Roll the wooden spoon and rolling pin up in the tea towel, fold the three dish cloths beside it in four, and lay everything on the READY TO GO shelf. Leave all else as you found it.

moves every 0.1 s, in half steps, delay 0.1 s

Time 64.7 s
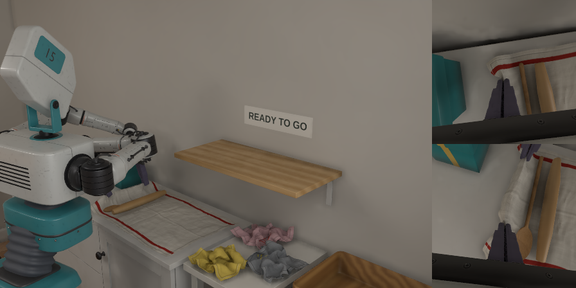C517 R384687694522593530580500440002e434615637 L418688727517597518571500429002e337598696

R521480480 L522480478
R525482477 L523480476
R526488475 L526486475
R526492475 L526492475
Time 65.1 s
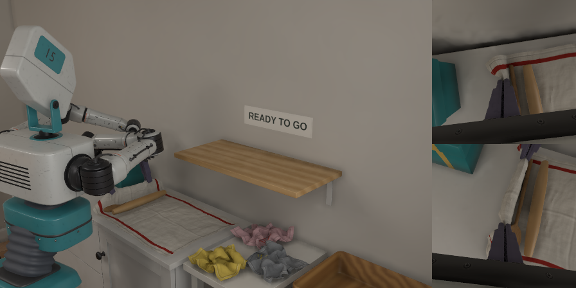C517 R389682688522593530580500440002e442612634 L423683721517597518571500429002e342596693

R526496475 L527498474
R526498475 L526500475
R523500476 L525502477
R521500480 L521502480
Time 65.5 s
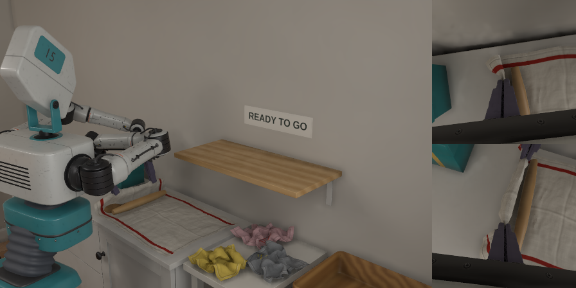C517 R394682683522593530580500440002e447612632 L428682716517597518571500429002e346596691

R516502484 L516500484
R511502488498500499500 L510498490
L506500494
R501500498
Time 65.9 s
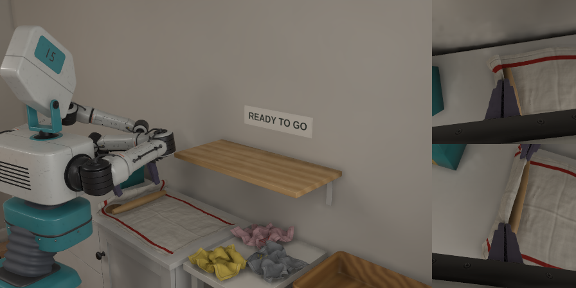C517 R398682680523593530580500440002e451612629 L432682713517597518571500429002e349597689

hold
hold
hold
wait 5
Re498480499
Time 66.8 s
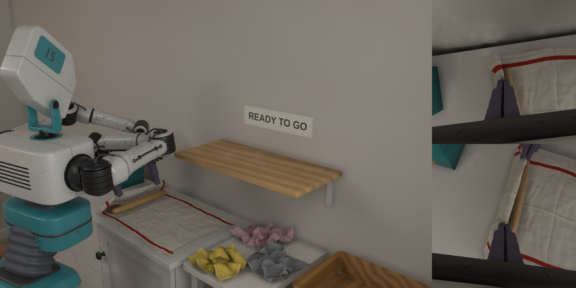C517 R398682679523593530580500440002e451611629 L432682713517597518571500429002e349597689

Re492450498
Re487428495
Re478424494
R500500500499500502500e471410490
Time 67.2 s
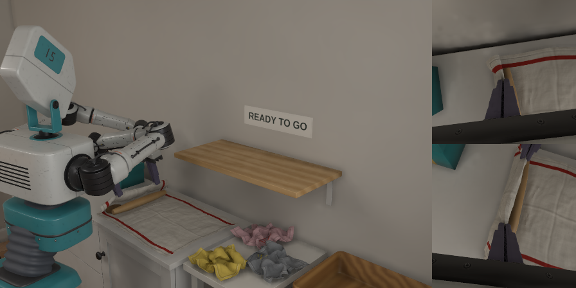C517 R398682679523593530580500440002e450604629 L432682713517597518571500429002e349597689

Re467420488
Re465434489
Re460438489
Re470458492
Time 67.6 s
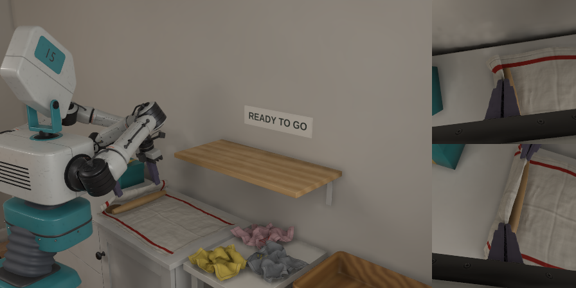C517 R398682679522593530580500440002e442587627 L432683713517597518571500429002e349597689

hold
hold
hold
hold
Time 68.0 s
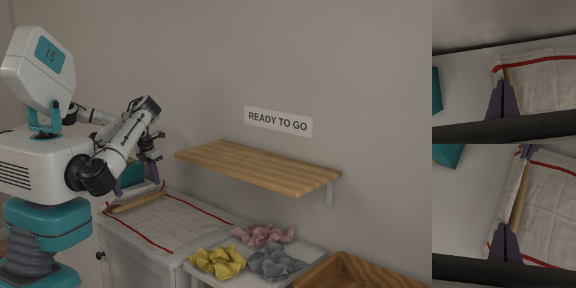C517 R398682679522593529580500440002e438581626 L432682713517597518571500429002e349597689

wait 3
R506500494 L505500496
R511500488 L511500488
R520502481 L520500481
R522502478503500499500 L525502477
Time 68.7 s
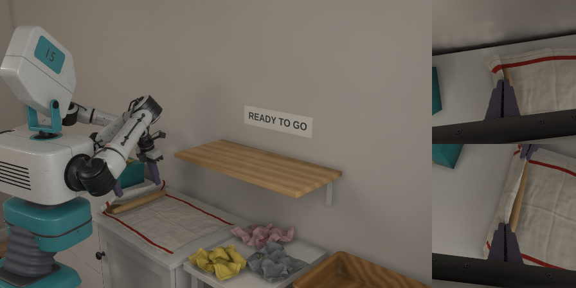C517 R399682678522593529580500440002e440581625 L433682711517597518571500429002e350597689

R523504476 L526502475
R523506476 L523502476
R526508475 L522506478
R523510476 L525510477
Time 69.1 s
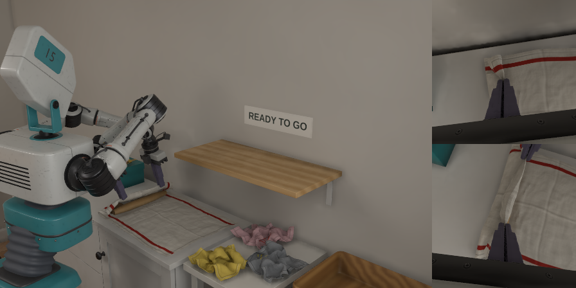C517 R404683673522592531580501440002e444580622 L438683706517597518571500429002e355598685

R522514478 L525514477
R522516478 L522516478
R519516483 L516516484
R511512488 L511512488
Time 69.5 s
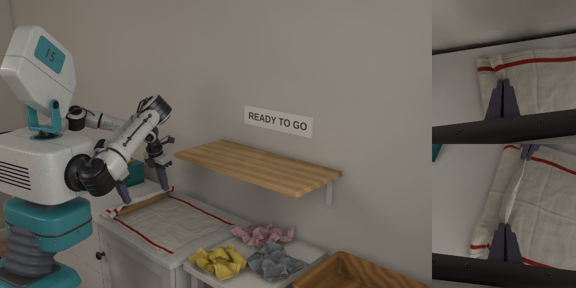C517 R409685668523592531580500440002e449580619 L443686701517597518571500429002e359601682

R506506494 L506508494
hold
hold
hold
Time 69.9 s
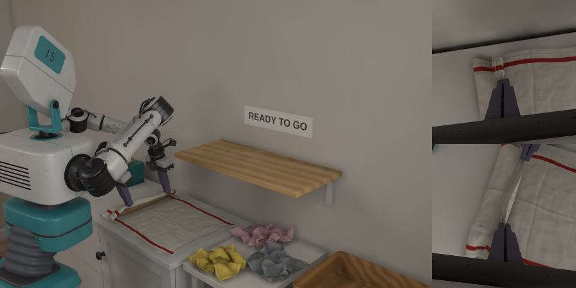C517 R410687667522593531580500440002e450580619 L445687700517597518571500429002e361602681

hold
R501500498 L503500499
R505502496 L505500496
R507504495 L507502492
R507506492e502496497 L507504492
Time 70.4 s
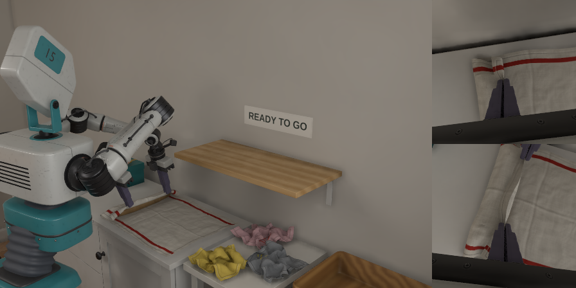C517 R411687666523593530580500440002e450580619 L445687699517597518571500429002e361602681

R507506492 L507506492
R507504492 L507506492
R507506492 L507506495
R506506494 L507506495
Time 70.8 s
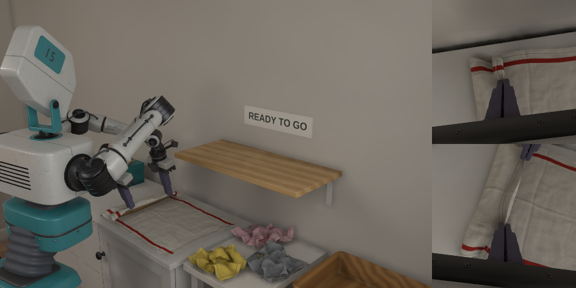C517 R413688664523593530580500440002e451580618 L447689698517597518571500429002e363603679

R506506494 L506508494
R506508494 L507508492
R506510494 L506508494
R506508494 L506508494
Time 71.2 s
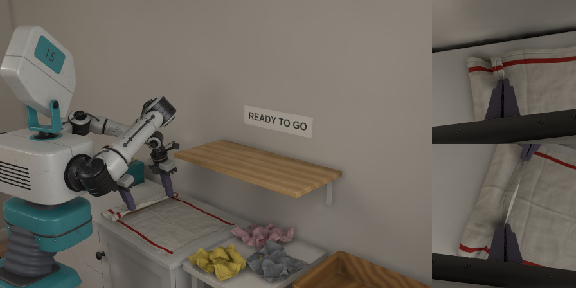C517 R414690663522593530580500440002e452581617 L448690696517597518571500429002e364605678

R506508494 L505508496
R506510494 L505508496e503512499
R505510496 L505510496e502516501
R504510498 L504510498
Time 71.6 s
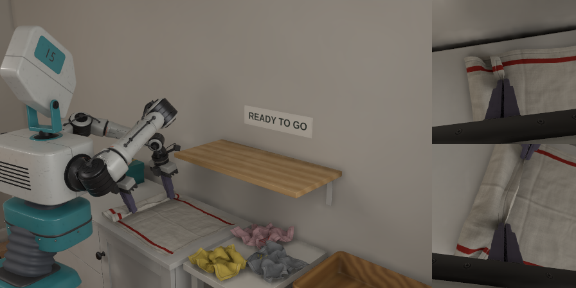C517 R415692662522593530580500440002e453582617 L449692695517597518571500429002e365607678

R504510498 L505510496
R505510496 L505510496
R504508498 L504510498
R501506498 L501508498
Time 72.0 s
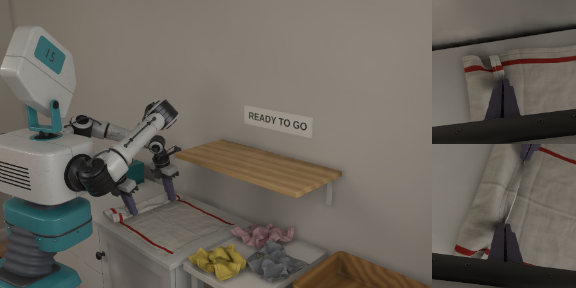C517 R416694661523593530580500440002e454583618 L450694694517597518571500429002e366609677

R500504500
L500500500
hold
hold
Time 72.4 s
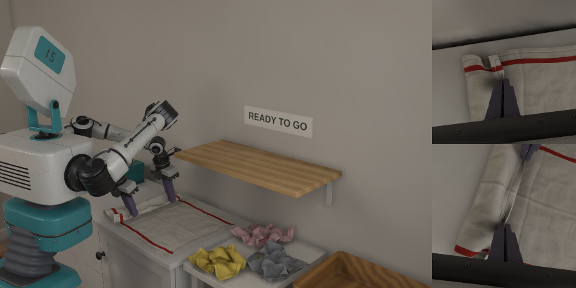C517 R416695661523593530580500440002e454584618 L450695694517597518571500429002e366609677

hold
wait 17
R505498496499500502511 L504498498500500500511
R507496492 L506496494
L506498494
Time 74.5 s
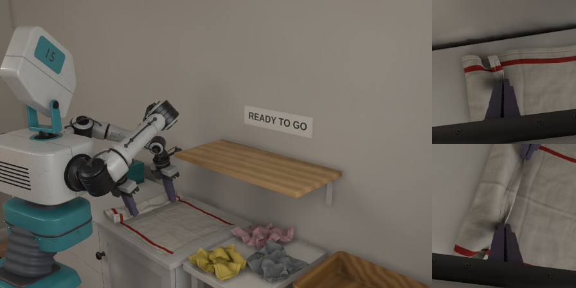C517 R417694661522593530580501440002e454584617 L451695694517597518571500429002e367609677

R501500498
L500500500
hold
hold
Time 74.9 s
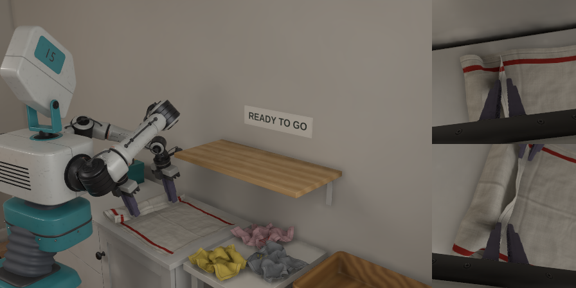C517 R417694660522593530580501440013e455583617 L451695693517597518571500429013e367610676

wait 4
R501486498 L504484498
R502468497e498474483 L506466494
R507452492 L508450491
R514440487498502499500 L507446492498502499500
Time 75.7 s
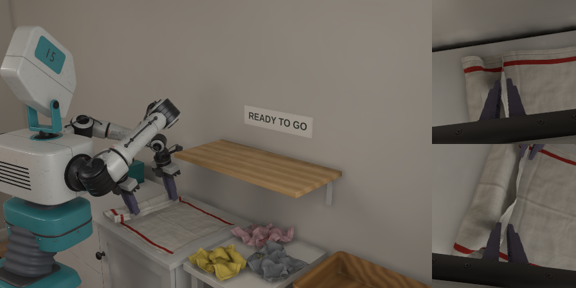C517 R417691660522593530580501440013e455581615 L452691693517597518571500429013e367608675

R527436474494508503500 L499450497495508497500
R539436460491514508500 L487458502490516497500
R551438446489518512500 L478464506487520495500
R560442435489518512500e555490388 L471470506488522493500
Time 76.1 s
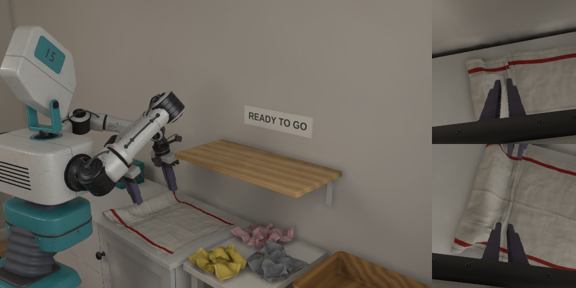C517 R422677654521594526577501436013e461574601 L451680692520597513566497425013e364602678

R560450435487518511500e548500392 L468478507488522493500
R555458439487518511500e541512404 L468484503488522493500
R547468451488514509500e530514423 L475494500490522490500
R539474460492510507500e519514439 L481498496495526485500
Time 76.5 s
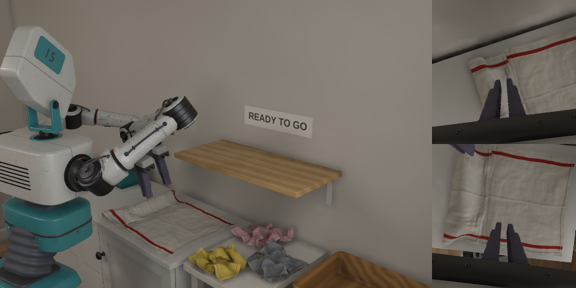C517 R435666640514598515567502426013e472574578 L445675693526596500552486416013e353600687

R530476467493506505500 L483498493494528483500
R528478467494504503500 L483496493495528481500
R527480469495504504500 L484498491496528479500
R525480468495504504500 L484498491498528480500
